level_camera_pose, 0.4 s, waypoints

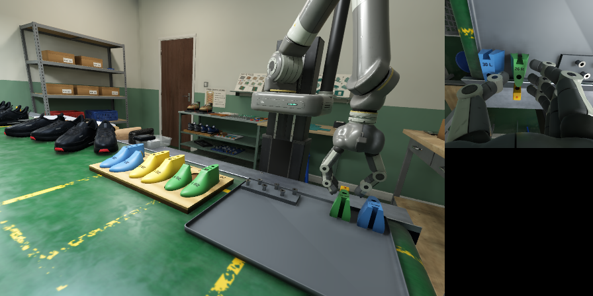R 359 225 528, 0 100 0, -85 0 52, 38, tips 0 -33 175, 30 29 178, 0 29 178, -30 30 178. Base. Camera 317, 2 26 97, 100 -7 0
R590556382500600500415500552038t500500500i500500500m500500500r500500500 B500500500

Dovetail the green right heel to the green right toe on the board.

R590562382500600500415500553027t500506500i500492500m500493500r500494500
